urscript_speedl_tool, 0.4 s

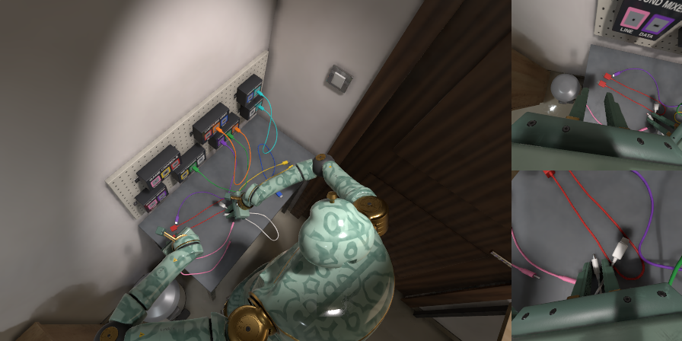R 18 1288 438, -49 87 -9, -18 0 98, 20. L -179 1111 270, -37 87 33, 66 -1 75, 30. Base. Camera 2103, 10 89 45, 99 -11 0

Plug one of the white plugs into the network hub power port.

speedl(in_tool([-0.003, 0.000, 0.001, 0.00, 0.01, 0.00]), a=5) # right
rq_move(255) # right
speedl(in_tool([0.000, 0.000, 0.000, 0.00, 0.00, 0.00]), a=5) # left
rq_move(186) # left
set_base([0.000, 0.000, 0.000])
